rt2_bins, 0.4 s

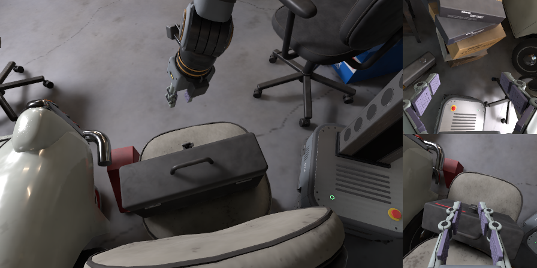R 197 -681 794, -10 -36 -93, -68 70 -20, 32. L 340 240 821, 64 -19 -74, 18 -90 39, 106. Camera 495 -504 1222, -44 -20 -87, -30 95 -7

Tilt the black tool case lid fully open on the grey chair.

0 132 131 125 112 135 182 177 128 128 128 128 128 128 0
